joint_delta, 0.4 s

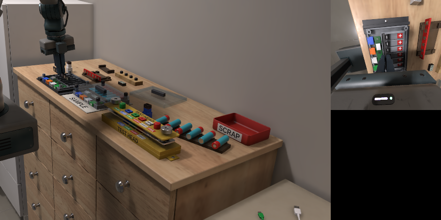R joints -30 30 9 116 -15 29 -35, 445 285 958, 12 4 -99, 99 -7 12, 4. Torso joints 585. Base. Camera -175 -922 1336, 65 67 -36, 74 -67 7

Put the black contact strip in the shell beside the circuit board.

R497508497501497492503496
